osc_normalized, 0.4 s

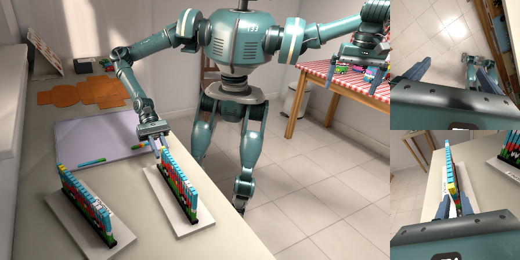R 525 -142 97, 62 62 -48, 71 -70 0, 24. L 348 391 361, 0 0 -100, 0 -100 0, 110. Base. Camera 1187 164 628, -82 -24 -51, -31 95 4

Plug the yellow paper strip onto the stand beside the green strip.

[-0.258, -0.222, 0.157, -0.348, -0.097, 0.115, 0.56, 0.000, 0.000, 0.000, 0.000, 0.000, 0.000, -1.00, 0.000, 0.000, 0.000]
